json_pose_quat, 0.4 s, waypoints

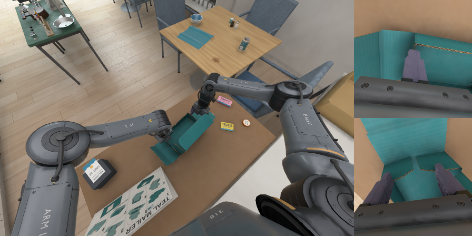R 462 -293 82, -13 20 -97, -95 -31 6, 83. L 421 -42 83, 1 1 -100, 33 -94 0, 0. Base. Camera 215 -27 807, 38 -18 -91, -42 -91 0
{"right": {"position": [0.462, -0.293, 0.082], "rotation": [0.045, -0.803, 0.584, 0.111], "gripper": 0.083}, "left": {"position": [0.421, -0.042, 0.083], "rotation": [0.002, -0.986, -0.167, -0.006], "gripper": 0.000}, "base": [0.000, 0.000, 0.000]}

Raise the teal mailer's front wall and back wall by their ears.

{"right": {"position": [0.457, -0.291, 0.070], "rotation": [0.021, -0.802, 0.585, 0.119], "gripper": 0.085}, "left": {"position": [0.417, -0.040, 0.077], "rotation": [0.001, -0.986, -0.166, -0.001]}}
